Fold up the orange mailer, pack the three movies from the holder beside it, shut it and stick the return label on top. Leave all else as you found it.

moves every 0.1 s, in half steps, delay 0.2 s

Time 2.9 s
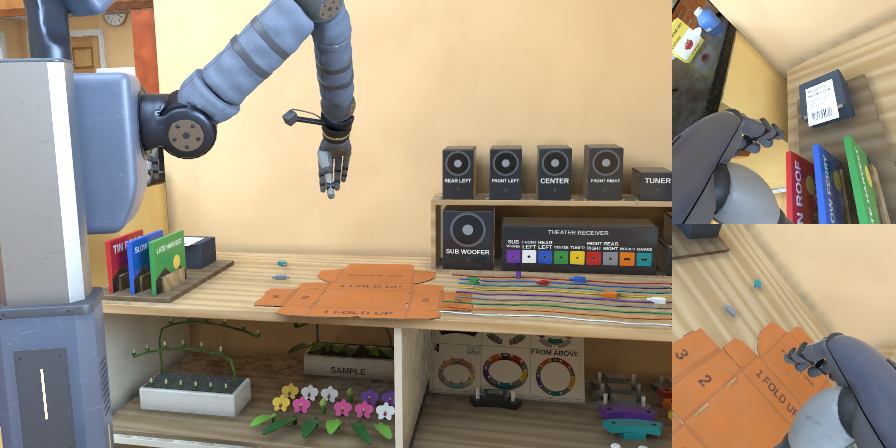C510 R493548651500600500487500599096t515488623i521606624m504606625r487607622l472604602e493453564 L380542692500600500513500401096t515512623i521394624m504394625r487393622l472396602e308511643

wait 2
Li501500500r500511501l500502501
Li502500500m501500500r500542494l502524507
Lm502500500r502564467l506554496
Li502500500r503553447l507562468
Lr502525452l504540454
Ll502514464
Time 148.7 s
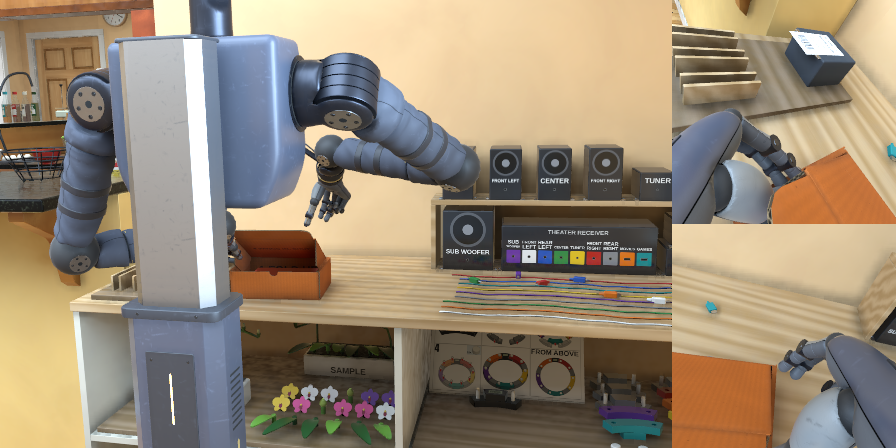C510 R483568677463591515537500593077t515501624i523593626m507593626r490540566l478539559e557532598 L433593683546555570588482456000t515462624i523448625m506447625r490457556l478458551e366569595

R477500504500482497500
R493500501500494500500
hold
R503500500
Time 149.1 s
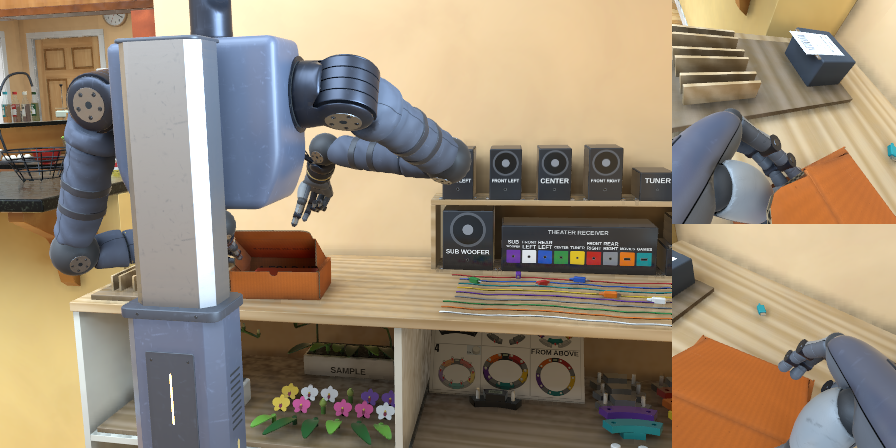C510 R474568678463593505514500599077t515501624i523593626m507593626r490540566l478539559e554529603 L433593683546555570588482456000t515462624i523448625m506447625r490457556l478458551e366570596

hold
Rt500499500i500501499m500501499 Lt503479491i498510496
R501506499t500494500i500506499m500506499 L501504499499504501500t502490496i499505498m500504498
R502514496m500505500 L503504500t500501500i499500500m500499500
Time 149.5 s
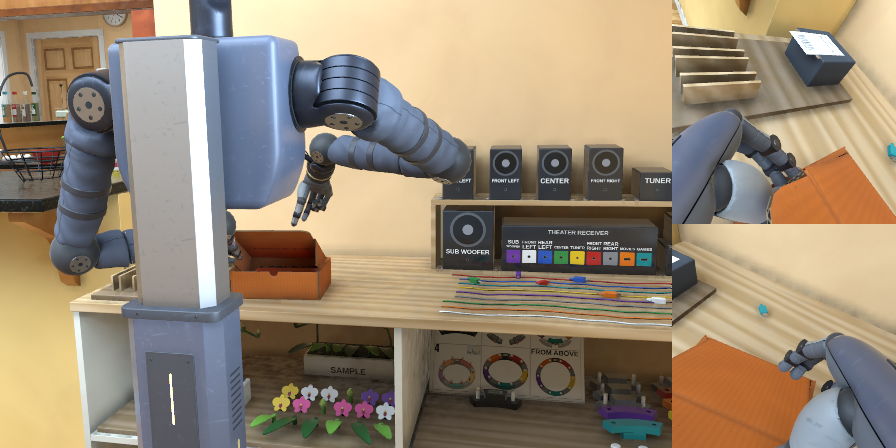C510 R474568678462592505513500599077t515501624i523593626m507593626r490540566l478539559e554529603 L433593683546555570588482456000t515462624i523448625m506447625r490457556l478458551e366570596

R502520496t500496500 L503504500499504501500t500501500i500498500m500498500
R502522493500502500500t501500500i500500501 L503502500499504501500t500502500i500497500m500497500
R503520495t500495500i500502501m500506500 L498496489499506501500t500503500i500496500m500496500
R501512499t500494499 L490484468499510501500t500508500i501489500m500491500r500502502l500501502
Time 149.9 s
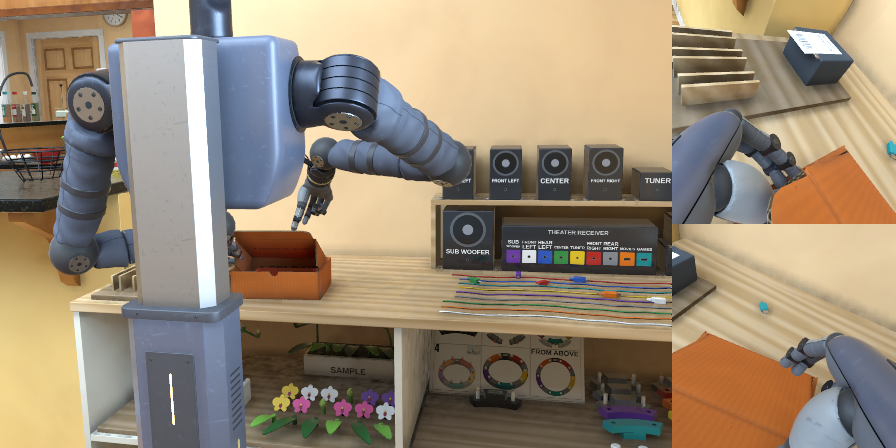C510 R474571678462592505514500599088t515495624i523598625m507598625r490540566l478539559e554530602 L433593683547555569587483454003t515464624i524446625m506446625r490457556l478458551e366569596

R500508500t499494499i500505499 L484478455497514500500t500507500i500490500m500491500r500501504l500501503
R499508499501500499500 L479476452497516500500t500502500i500495500m500496500r500503505l501502506
R499508499t499497499 L468478467498516507500t500498500i499502500m500501500r500501506l500501504e437466492
R500508497503500500500 L451486493498518518500i500504500
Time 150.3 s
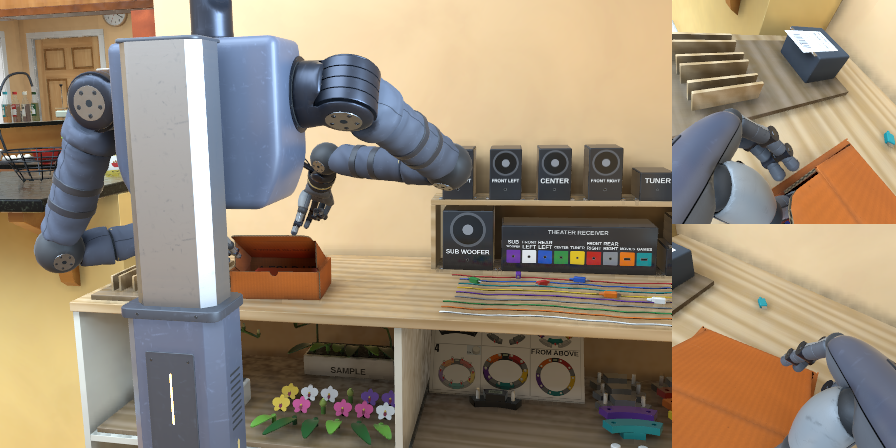C510 R475574677462593506514500599096t516490624i523602625m507604625r490540566l478539559e554532601 L431590676552557564583482447019t515470624i524436625m506437625r490458558l478459553e360568593

R502510496504502502500t499498499 L443492511497520527500r500500504l500500502
R502514493505502503500 L444492515498522531500
R500514492507502502500t498500499 L467484538497528532500r500500502
R501516489508504503500 L500478575495538531500l501500502e485454573
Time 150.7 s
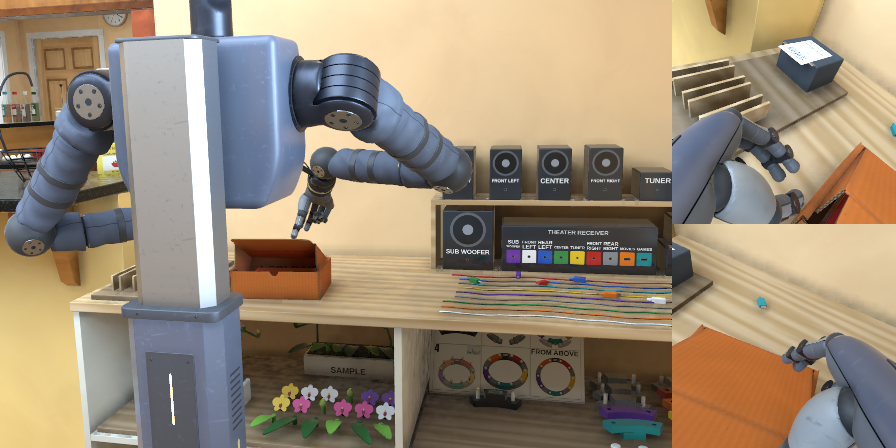C510 R475576677462592508515498599096t516488623i523604625m507604625r490540566l478539559e554533600 L420588674551566555577493436014t515468624i524439625m506439625r490460564l478460557e346559593

R502518490508504503500t499501500 L525474606495544531500r500500501e508460592
R502518493507502502500t500502500 L537472622495546531500e526464598
R502516493506502500500t500504501 L551482618497546524500l500501501e540472590
R500516492507502499500t500506501 L566498604501544513500e554484578
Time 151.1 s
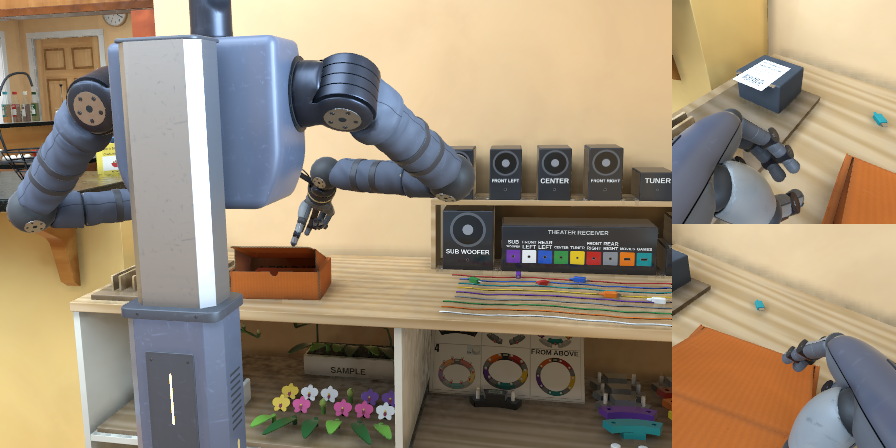C510 R475579675461591514518492598096t515488622i523604625m507604625r490540566l478539559e555537596 L421584691548579539555507417013t515468624i524439625m506439625r490460566l479460559e342549607

R500516492507504499500 L584514591503542506500e568494570
R500516492507504499500 L599520586501540504500e584492573
R500514494507502499500 L606524577501536501500e592490570
R500516494507502499500 L608526561501530501500
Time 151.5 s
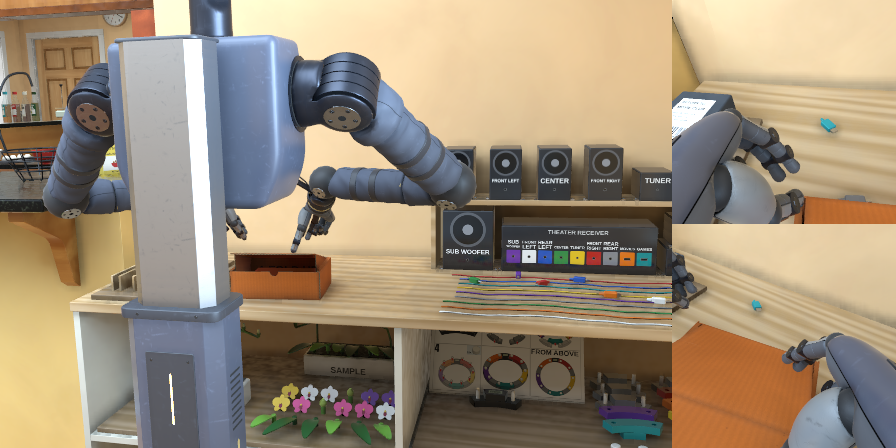C510 R475582673461590519520488597096t515493623i523604625m507604625r490540566l478539559e555540593 L436584712550584523525512404013t515468624i524439625m506439625r490460566l478461560e353545624

R500512494507502499500 L610534533501520501500
R500508494504502499500 L613540504
R499506496 L607546485500502500500
L597544483
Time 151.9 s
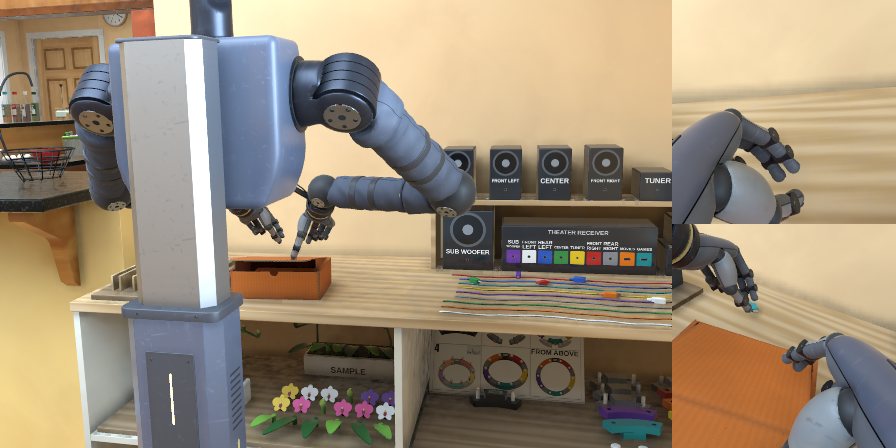C510 R475585672462590524521483596095t516494623i523604625m507604625r490540566l478539559e554544590 L459590723552584513506512401013t515468624i524439625m506439625r490460566l478461560e374543637

L566532487
L529514493
hold
hold
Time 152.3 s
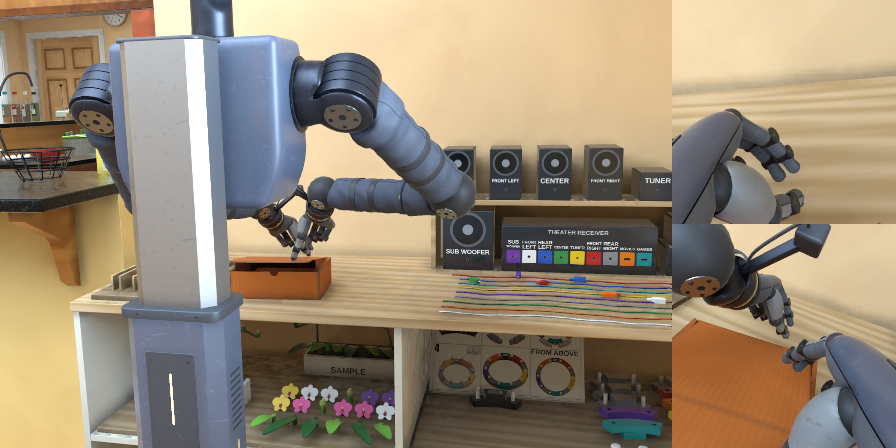C510 R475586672463590524521483596094t516495623i523604625m507604625r490540566l478539559e554544590 L476598720552584513505512401013t515468624i524439625m506439625r490460566l478461560e392548637

R500500500
Re501496501
hold
hold
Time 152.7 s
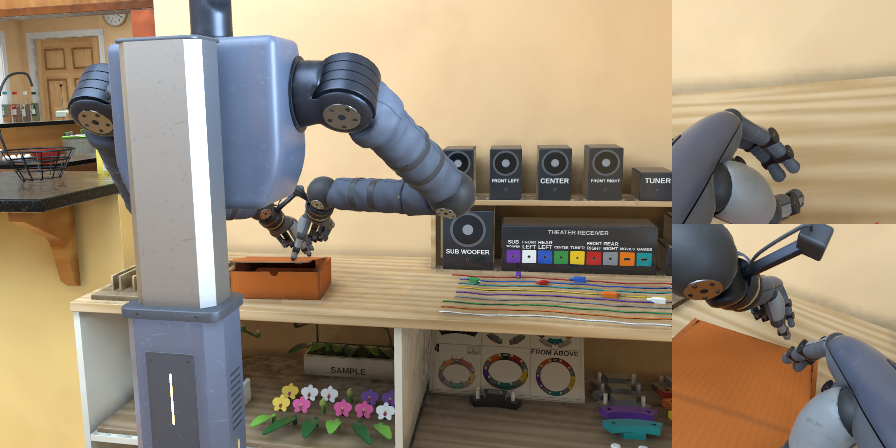C510 R475585672463590524521483596094t515495623i523604625m507604625r490540566l478539559e554544590 L476598720552584513505512401013t515468624i524439625m506439625r490460566l478461560e392549636

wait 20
Rt500499500
hold
hold
hold
hold
hold
hold
hold
hold
hold
hold
hold
hold
hold
hold
R502518493509504498500 L508514491
R502536487514506498500 L512526481e508512491
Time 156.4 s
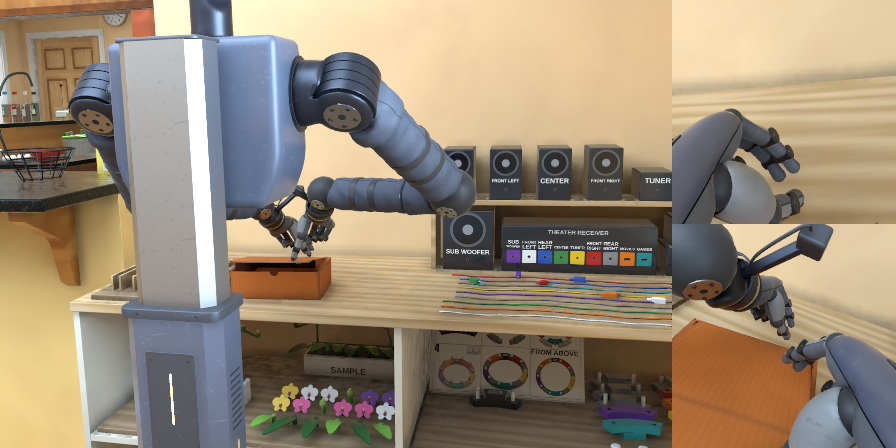C510 R475585672463590524521483596094t516495624i523604625m507604625r490540566l478539559e554544590 L476598720552584513505512401013t515468624i524439625m506439625r490460566l478461560e392548636

R501542483517508498500 L508520476e499512490
R502536485520508498500 L503506479e491510492
R502532487524510497500 Le492506494
R503530492526512496500t499500500 L499502493
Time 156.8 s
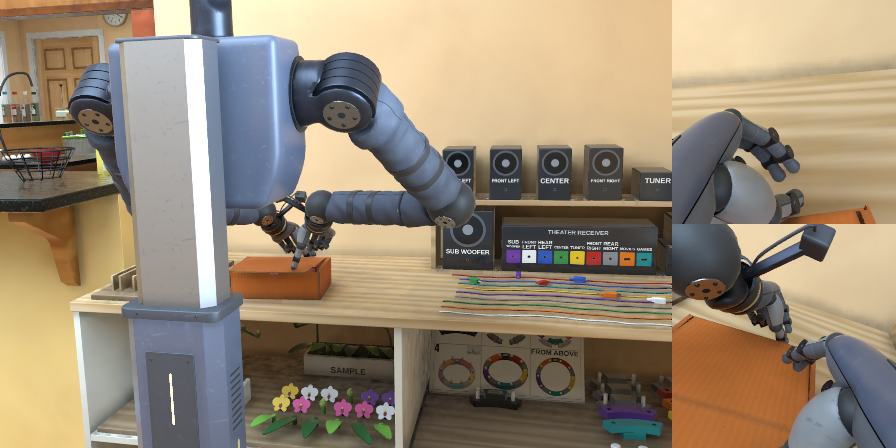C510 R475591670465588533525475594094t516495624i523604625m507604625r490540566l478539559e553550585 L478601717552584513506512401013t515467624i524439625m506439625r490460566l478461560e393550635

R505532490529514496500e473540460
R503536489530514495500 Lt498504501
R501542483530514495500 Lt498505501
R501542483529514496500t497499500 Lt498506501
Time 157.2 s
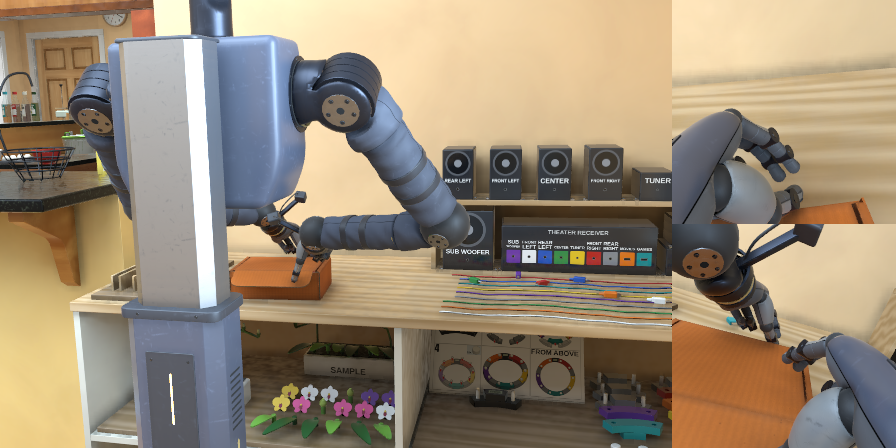C510 R476596668470581551531457585093t517495624i523604625m507604625r490540566l478539559e548558577 L478601715552584513506512401010t516464624i524439625m506439625r490460566l478461560e392551634

R502530490520508498500
R503512500t496499500 Lt497506501
R503488516t497501500 Lt497506501
R504472526t499497500 Lt497506501
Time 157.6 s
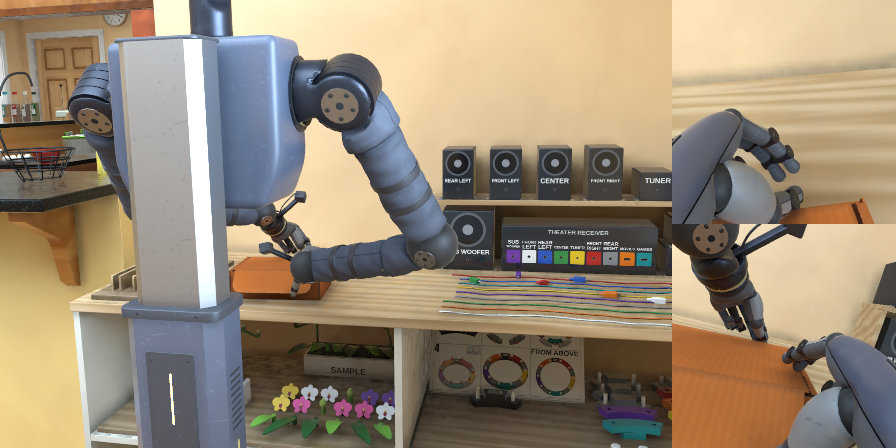C510 R477603665477571567537443573095t517494624i523604625m507604625r490540566l478539559e542565569 L478601715553584513506512401011t516465624i524439625m506439625r490460566l478461560e392551634

R504462534494498500500 Lt497506501
R505456541487496501500t501499500m499499500 Lt497507501
R507458547481492503500e523466547
R507464550478490506500t502506501e524460551 Lt497509501
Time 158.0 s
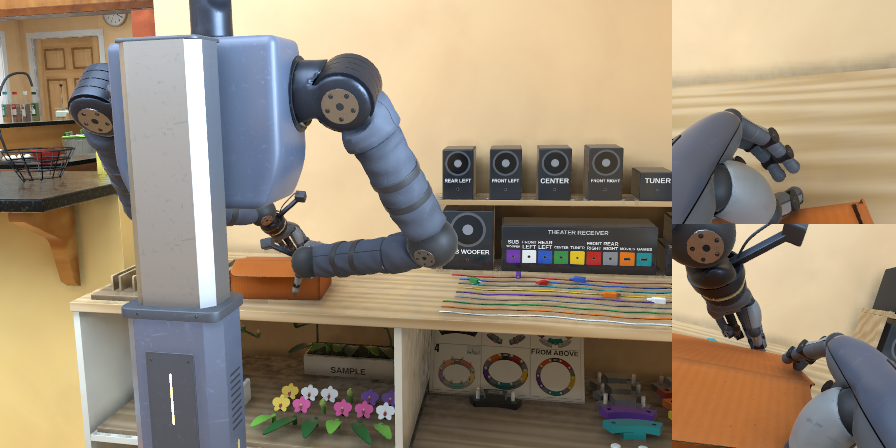C510 R477599669477571567536443574096t513487622i523604625m507605625r490540566l478539559e543564571 L478601716552584513506512401011t516465624i524439625m506439625r490460566l478461560e392551634

R506478548477490507500t502505501m499497501e518460551
R506490548475490509500t502506501
R506502543474488513500t501504501m499496501r500500501 Lt497510502
R504510537476488516500m499495501 L499506499
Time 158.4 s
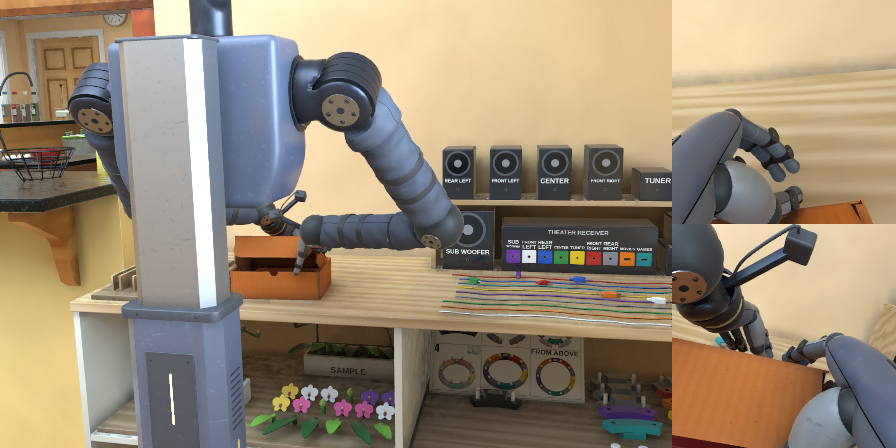C510 R478591678470578554533455583096t515490623i523604625m506606625r490540566l478539559e547556581 L478600716553584513506512401011t515465624i524439625m506439625r490460566l478461560e392551634

R503510524485492510500 L493494507t497511502
R502504511m499494501 L484480512
Rm499494501 L469458501
Rt499504501m499493502 L459444481t499500500
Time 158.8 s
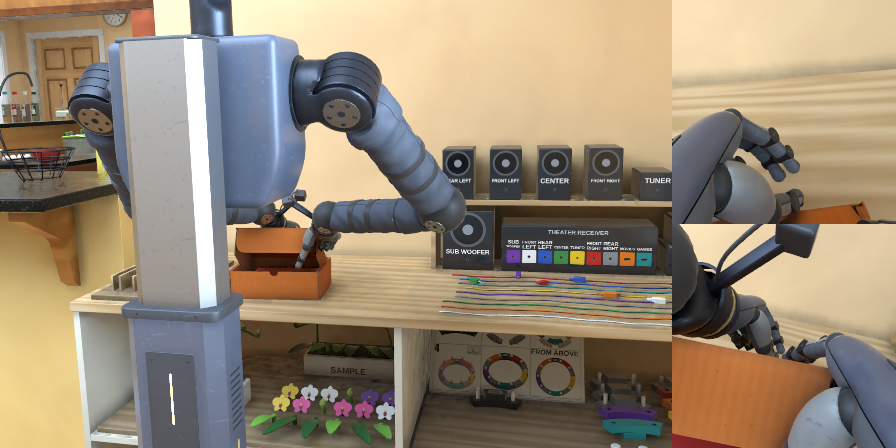C510 R478592684459582541529469590096t516490623i523604625m507606625r490540566l478539559e549551587 L477600716552584513505512401015t515469625i524439625m506439625r490460566l478461560e392550635

R500504500496500501500 L454440463t502494499
Rm499492502 L457440452t502493499e427490490
Rt499504501 L474444438500500503500t502494499e440492490
Rm498491501 L492450424501500507500e461498489
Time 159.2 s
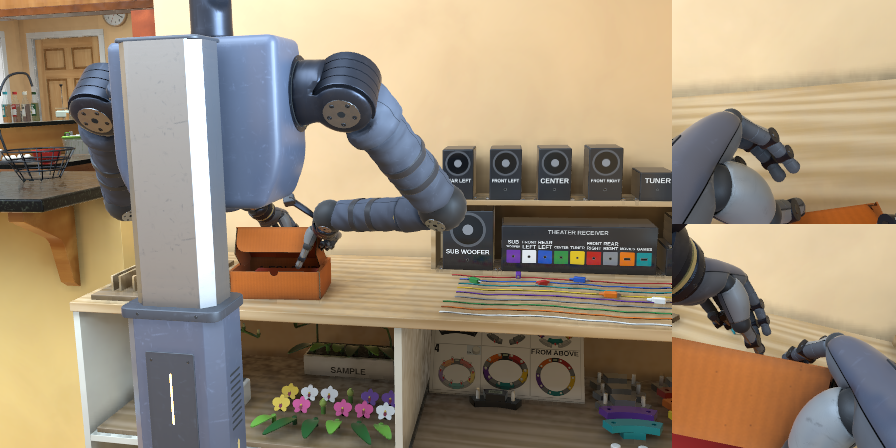C510 R478592684459582540529470591096t516490623i523604625m507606625r490540566l478539559e549550588 L469589713552584514506512401019t513473625i524439625m506439625r490460566l478461560e380549634

Rt499504501 L503458419501500510500e477502489
Rt499504501m498490501 L507468424501500510500e486504491
L506498441
R500506500497500500500m498490501 L508524461
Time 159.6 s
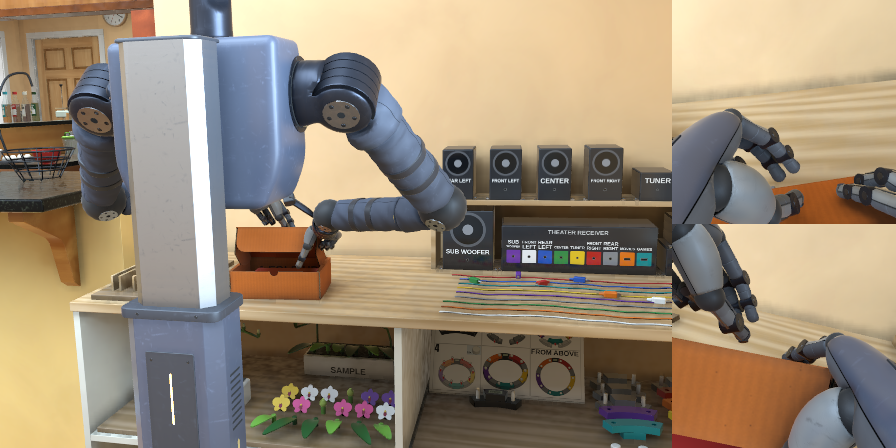C510 R478592684459582540529470591096t515490623i523604625m507606625r490540566l478539559e549550588 L466578697549586515506514401013t515468625i524439625m506439625r490460566l478461560e370548632

R501500499507506496500t499504501m498489501 L506534473
R502492496519512494500r499501500 L504532480t500505501
R500486492523514496500t501504501m499494501 L502528485t499507501
R502486490524514497500e483528472 L499530484t499509502
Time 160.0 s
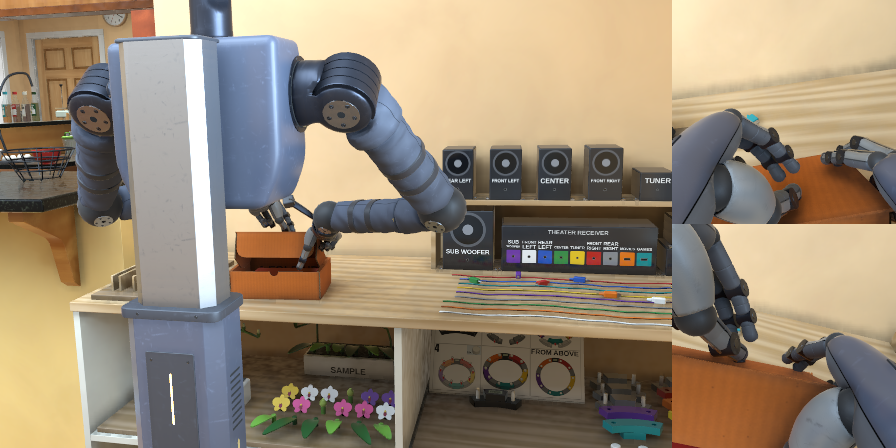C510 R478592684461581543530467590096t514490623i523604625m506601625r490540566l478539559e549552587 L466580688547587515506514401008t515462623i524439625m506439625r490460566l478461560e369551628

R503486492521512497500t504504501m501504500 L501534486t497512503
R502486493517510498500t505505501m501507499r501500500 L501538486t496515504
R500486492m501507499 L502544485t494518505
R498490489504502502500t506504501m501505499 L502544487t493520505
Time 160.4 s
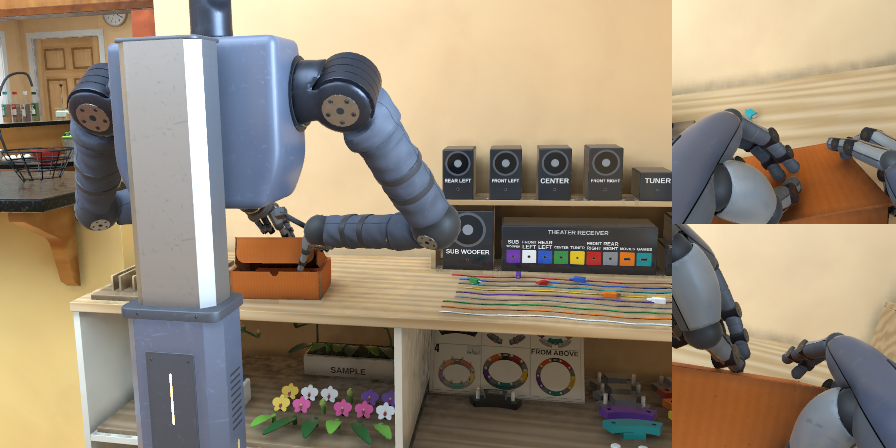C510 R479591682469574560536451579095t511490623i523604625m505596626r489541566l478539559e545558580 L466583686547587516506515401003t519457621i524439625m506439625r490460566l478461560e369553626

R500496492t505504501 L502524493t494518503
R500496497
L502508496t495515502
hold
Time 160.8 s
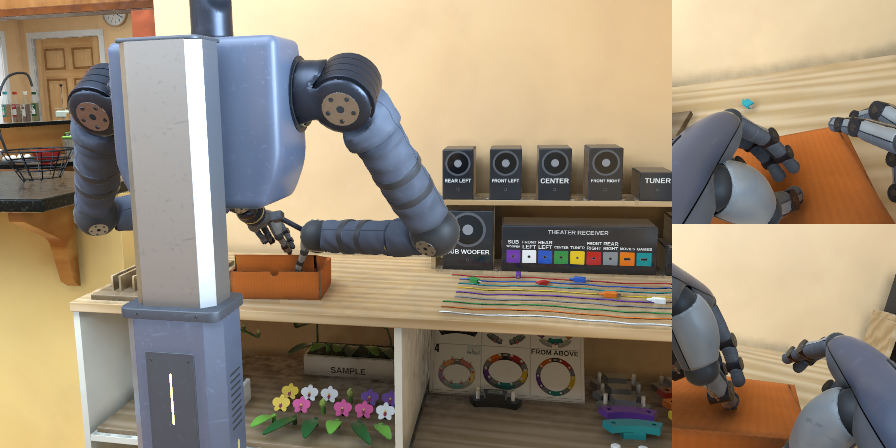C510 R479590680470571564538448576096t515491623i523604625m506603625r490541566l478539559e544560577 L466589684547587515505514401011t516466624i524439625m506439625r490460566l478461560e368555624

R501496504 Lt496511502
hold
Lt497508501
hold
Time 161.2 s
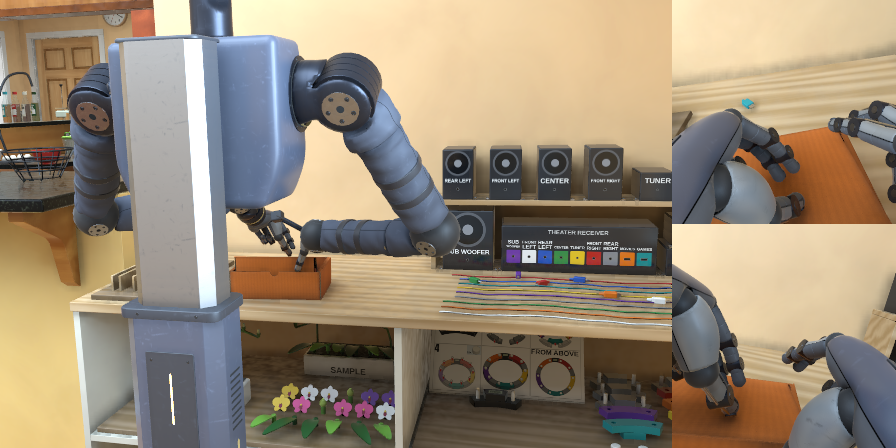C510 R479590679470571564538448576096t515489623i523604625m506604625r490541566l478539559e544560577 L466589683547587515505514401016t514471625i524439625m506439625r490460566l478461560e369555624

Rt503506502 Lt497507501
Lt498506501
hold
Lt498505500
Rt502506501 Lt498505500
R500496500499500501500 L500508500t498504500
R498492489496498501500 L500518500
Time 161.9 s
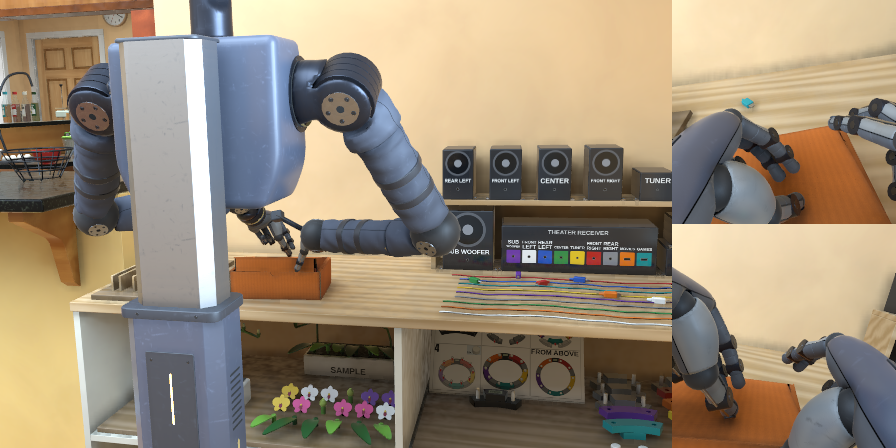C510 R479589679470571564538448576096t516488623i523604625m506604625r490541566l478539559e544560577 L466589683547587515505514401016t514470625i524439625m506439625r490460566l478461560e369555624

R500488482493496501500t500506502i500493500m500495500 L501528499t498503500
R504488483493496504500t498503501 L501532499
R511488488493496507500i500494500m500495500 L500530497t499500500e502504496
R516488491493496507500t499503500i500499500m500499500 L500528497
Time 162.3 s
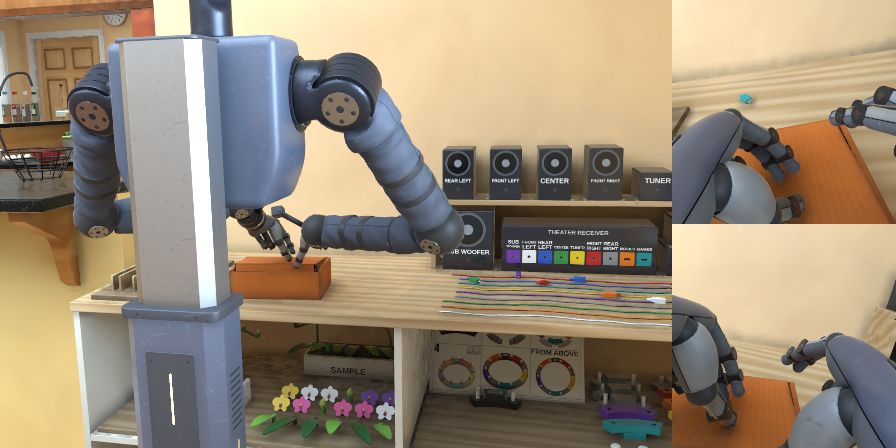C510 R479588676468573560537451579091t517494624i523600625m506601625r490541566l478539559e546559576 L466592683547587515505514401017t514471625i524439625m506439625r490460566l478461560e369556623

R516488491493494507500t500509501i500497501m500497500r500500499l501500499 L499524499t500499500
R513488491493494507500t500501500i500499500m500499500r500499500l501500500 L500520500t500499500
R512490495494496508500t500505501i500494501m500496501r500500499 L500520500t500499500
R507496505495496510500t500502499i500496500m500495500r500499500l500500501 Lt500498500i500501500
